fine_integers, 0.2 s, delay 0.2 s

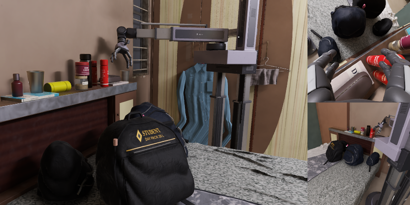R 722 -164 546, 21 52 -83, 94 13 33, 108, tips 18 -62 147, 18 62 147, -18 62 147, -18 -62 147. Camera 1339 1399 583, -48 -86 -18, -88 48 2
72202,-16387,54570,-17759,-22358,-8460,10822,1842,-6219,14657,1842,6203,14683,-1842,6204,14683,-1842,-6200,14683

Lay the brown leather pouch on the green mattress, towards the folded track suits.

72789,-20269,55391,-20904,-18800,-9111,10792,1842,-6156,14648,1842,6200,14609,-1842,6200,14609,-1842,-6196,14610
